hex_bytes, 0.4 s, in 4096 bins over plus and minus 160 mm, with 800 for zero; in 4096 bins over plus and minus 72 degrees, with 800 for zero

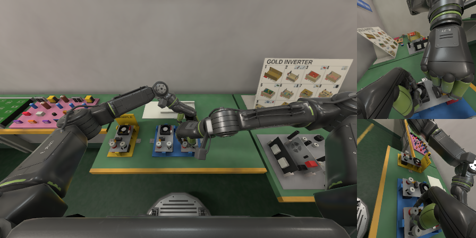R 26 448 241, -1 100 0, -85 -1 53, 6, tips 14 31 124, 16 61 125, 7 45 63, -10 42 56, -22 42 51. L 52 460 324, 14 90 -40, -99 13 -6, 0, tips 18 -38 106, 19 -56 108, 6 -44 74, -10 -40 66, -21 -39 60. Base. Head 0 50. Camera 502, 0 77 64, 100 0 0

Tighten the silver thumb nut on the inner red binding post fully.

8027FE7FB80B7FB6F3DD27E476281D7F288A81C8008008008107FD8027FB7F3802800800800800800800F8B7F27FE803800800800800800800800800800800800800800800800800800
